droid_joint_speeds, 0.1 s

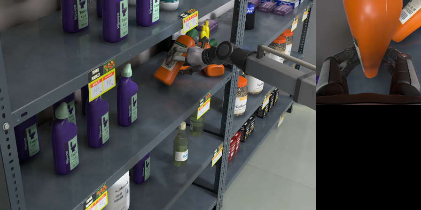R joints 65 165 183 32 -28 103, 551 -920 900, 60 -69 -40, -70 -21 -68, 45, tips 19 -31 146, 18 29 145, -18 33 146, -18 -28 145. Torso joints 669. Camera 993 612 1617, -21 -84 -49, -97 23 3

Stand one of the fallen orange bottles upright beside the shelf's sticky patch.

[-0.12, 0.004, 0.003, 0.02, 0.06, -0.80, 0.76, 0.000, 0.000, 0.000, 0.000, 0.000, 0.000, 0.000, 0.000, 0.000, 0.000, 0.000, 0.000, 0.000]
